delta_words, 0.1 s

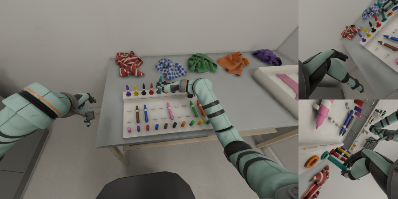R 67 424 442, -50 32 80, -85 -1 -52, 9, tips 13 26 104, 19 49 105, 6 48 105. L -210 362 223, 0 100 0, 13 0 -99, 81, tips 13 10 103, 18 -89 104, 3 -90 105. Base. Camera 539, 2 79 62, 100 -2 0

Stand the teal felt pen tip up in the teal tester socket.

R left 1 down 2 near 1 tipaway 1 close 9t500509498i499496499m500496498 L right 0 B500500500
